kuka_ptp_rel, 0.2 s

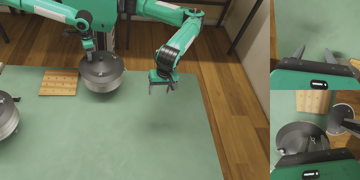R joints 117 10 -103 108 -66 75 155, 438 62 199, -1 1 -100, -90 -43 0, 42. L joints 110 54 -100 78 -81 99 -144, 653 437 243, 0 1 -100, 22 -98 -1, 70. Torso joints 555. Camera 1215 336 945, -62 -1 -79, -11 99 8

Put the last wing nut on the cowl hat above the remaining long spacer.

R: PTP_REL {A1 -1.89, A2 0.52, A3 2.50, A4 0.05, A5 -1.57, A6 2.64, A7 -22.57}
L: PTP_REL {A1 -0.02, A2 0.08, A3 -0.01, A4 0.24, A5 -0.04, A6 -0.07, A7 0.15}
SET_torso({t1 1.2})
